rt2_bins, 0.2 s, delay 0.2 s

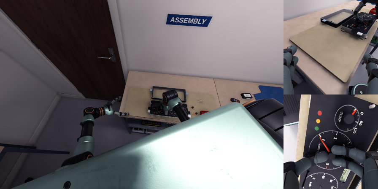R 360 -289 41, 5 -1 -100, 99 -16 5, 5, tips 0 -13 129, 12 9 130, -12 9 130. L 478 -5 78, 15 -89 -42, -99 -16 0, 126, tips 0 75 145, 12 -74 147, -12 -74 147. Base. Head -20 60. Camera 115 -24 828, 47 -17 -87, -34 -94 0

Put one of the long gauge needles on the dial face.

0 128 128 128 128 128 128 227 128 125 128 128 130 128 128 130 128 128 128 128 128 128 128 0 128 128 128 128 128 128 128 128 128 128 128 128 128 128
